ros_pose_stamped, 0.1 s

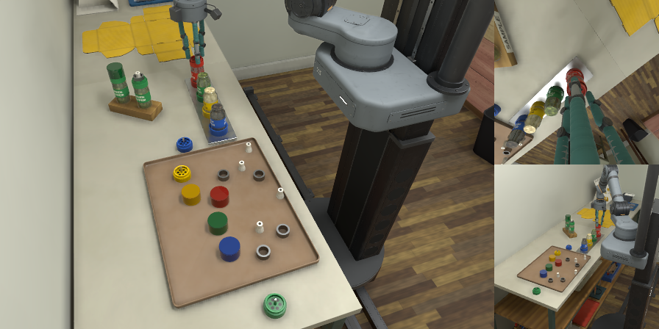R 402 -424 119, 0 -1 -100, 1 -100 1, 39. Base. Camera 588 718 766, -21 -67 -71, -95 31 0
pose: {position: {x: 0.4019, y: -0.4245, z: 0.1193}, orientation: {x: 1.000, y: 0.003, z: 0.000, w: 0.006}}
gripper: {position: 0.0388}
base: {forward: 0.0000, left: 0.0000, turn_left: 0.000}

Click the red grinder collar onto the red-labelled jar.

pose: {position: {x: 0.4014, y: -0.4242, z: 0.1254}, orientation: {x: 1.000, y: 0.003, z: -0.003, w: 0.003}}
gripper: {position: 0.0297}
base: {forward: 0.0000, left: -0.0001, turn_left: 0.000}
